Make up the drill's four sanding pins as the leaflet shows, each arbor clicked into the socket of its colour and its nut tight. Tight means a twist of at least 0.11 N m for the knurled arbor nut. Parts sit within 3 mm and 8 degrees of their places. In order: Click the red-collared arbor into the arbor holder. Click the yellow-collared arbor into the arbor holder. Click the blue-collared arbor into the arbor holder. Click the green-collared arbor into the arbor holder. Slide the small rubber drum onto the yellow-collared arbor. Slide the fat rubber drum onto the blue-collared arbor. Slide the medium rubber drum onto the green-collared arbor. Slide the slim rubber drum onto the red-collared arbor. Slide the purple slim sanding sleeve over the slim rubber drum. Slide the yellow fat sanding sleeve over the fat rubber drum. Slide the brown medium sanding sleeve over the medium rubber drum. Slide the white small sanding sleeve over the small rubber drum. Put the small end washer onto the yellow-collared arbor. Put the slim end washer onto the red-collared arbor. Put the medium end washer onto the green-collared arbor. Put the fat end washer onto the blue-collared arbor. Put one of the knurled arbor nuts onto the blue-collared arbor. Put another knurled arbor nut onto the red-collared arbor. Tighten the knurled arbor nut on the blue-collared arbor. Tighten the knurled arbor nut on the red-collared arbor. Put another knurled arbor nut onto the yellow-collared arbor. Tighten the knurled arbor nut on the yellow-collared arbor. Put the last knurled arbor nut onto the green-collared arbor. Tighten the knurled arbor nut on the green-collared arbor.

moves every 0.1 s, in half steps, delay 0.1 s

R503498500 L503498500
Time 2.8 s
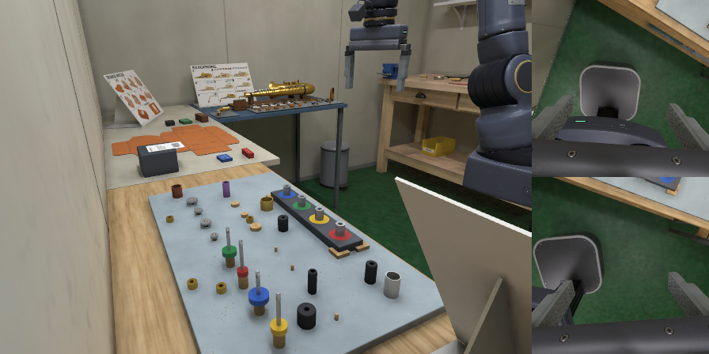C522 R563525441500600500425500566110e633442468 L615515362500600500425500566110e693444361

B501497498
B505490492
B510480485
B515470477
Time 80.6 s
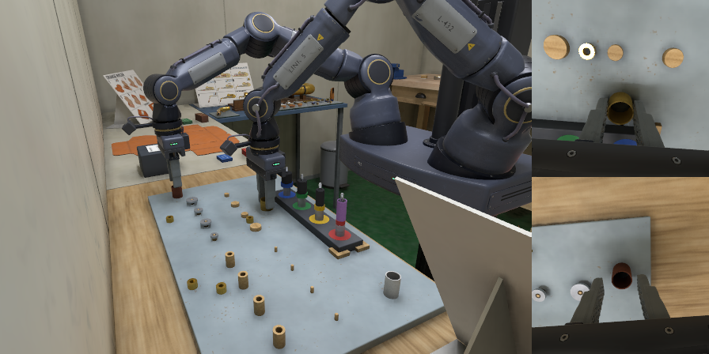C522 R443580443500600500457500590039e499493490 L501587423500600500457500590029e554472409

L504476499
L506454500
L515432508
L524416516
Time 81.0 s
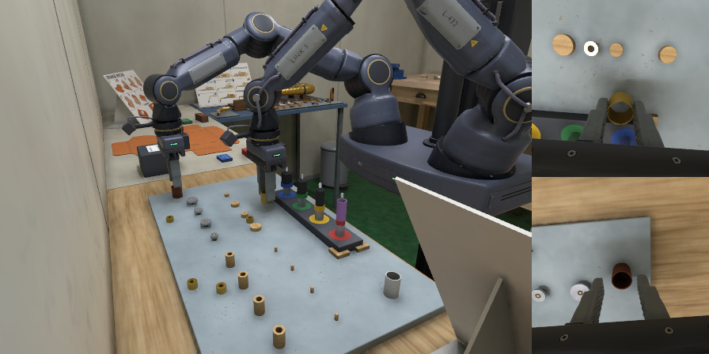C522 R443580443500600500457500590039e499493490 L501580423500600500457500590029e556469408

L535410525
L543420529
L543442529
L539464527
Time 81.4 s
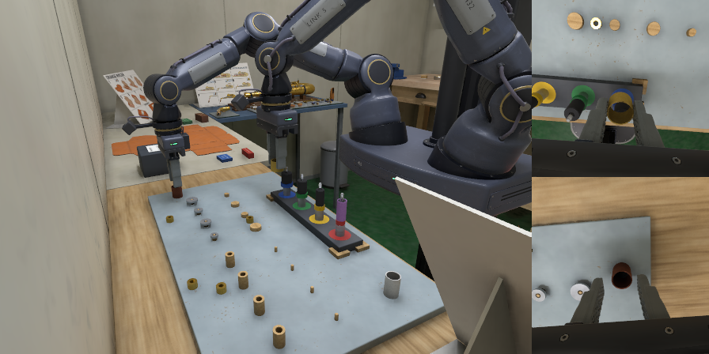C522 R443580443500600500457500590039e499493490 L509563429500600500457500590029e567458409

L526498517
L515520508
L507520502
hold
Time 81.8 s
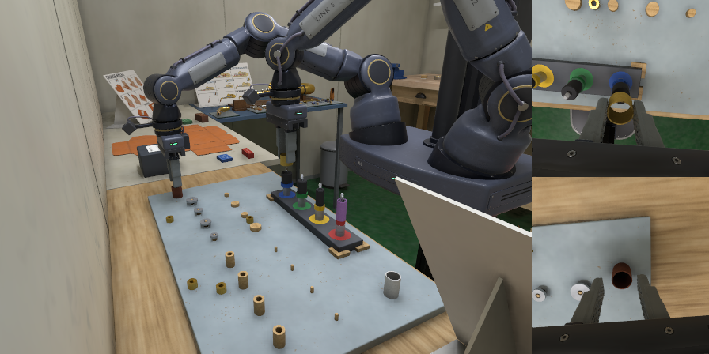C522 R443580443500600500457500590039e499493490 L514563432501600500457501590029e571455410

hold
hold
R501518502 L502512499
R501534502 L502524499
R503534503 L502528499
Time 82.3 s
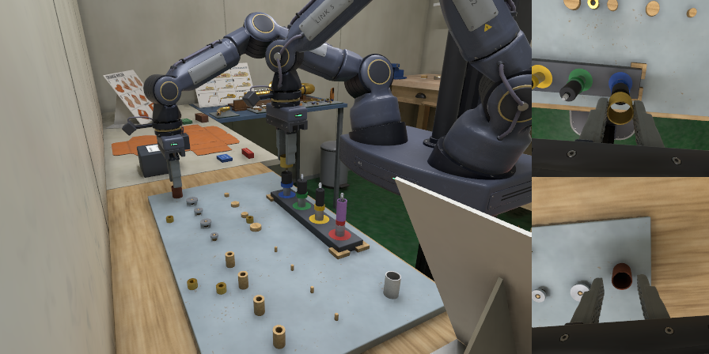C522 R443581443500600500457500590039e499493490 L513564432500600500457500590029e570456411

R503520500 L503522500
L503520500
L504520499
R503500500 L502520499
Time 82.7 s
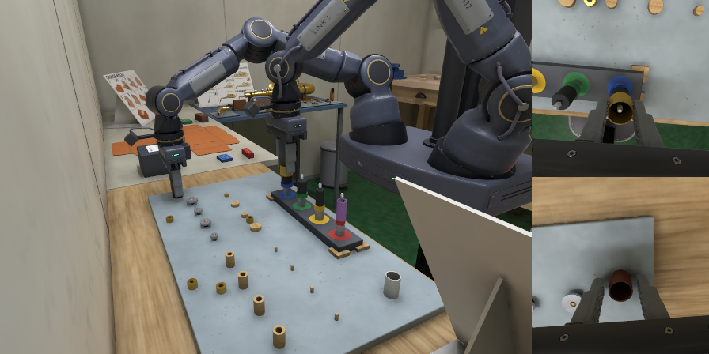C522 R443587444500600500457500590039e498496490 L513570432501600500457500590029e567458412

L502516499
L502512499
L503508500
L503504500
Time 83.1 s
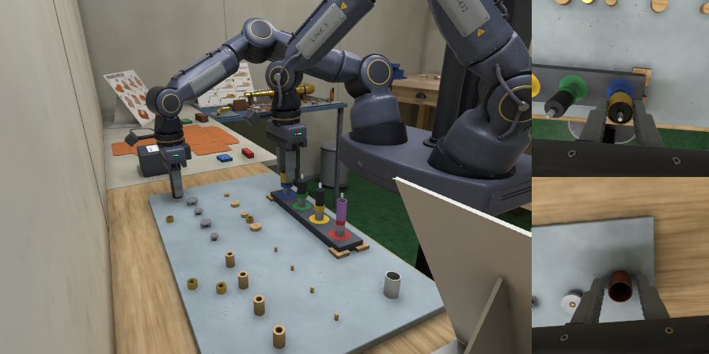C522 R443587444500600500457500590039e498496490 L513574432501600500457500590029e565460412

hold
hold
R502498499500500500483 L503500500500500500513
hold
hold
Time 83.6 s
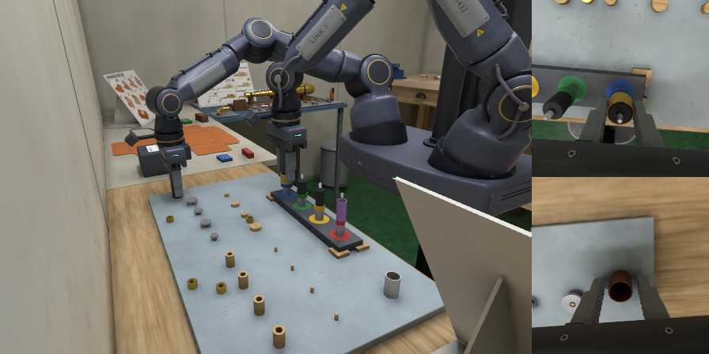C522 R443587444500600500457500590039e498496490 L513574432500600500457500590029e565460412

hold
hold
hold
R503486500 L503486497
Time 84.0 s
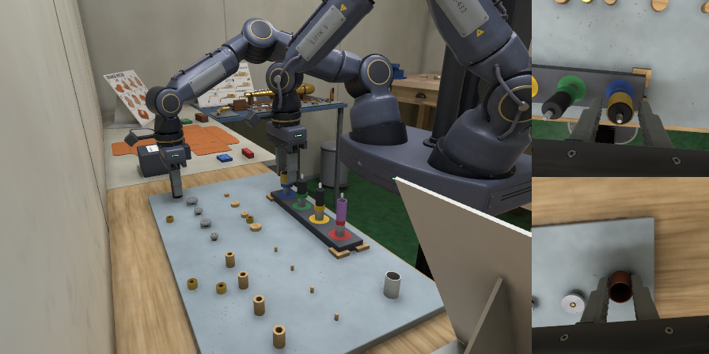C522 R443587444500600500457500590025e498496490 L513574432500600500457500590042e565460413

R504464499500500500496e504488507 L503464497
R518446493 L506446492
R539440487 L511440480
R563442478 L520446456
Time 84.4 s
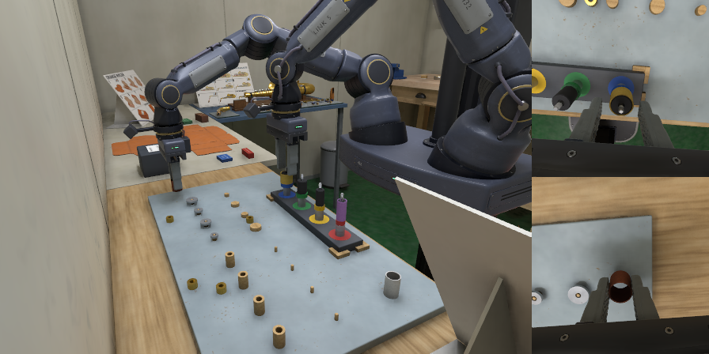C522 R444581443500600500457501590025e499493491 L514568432500600500457500590042e569457411

R580446470 L531456428
R590454467 L539470411
R593460467 L543480402
R596466467 L544486398
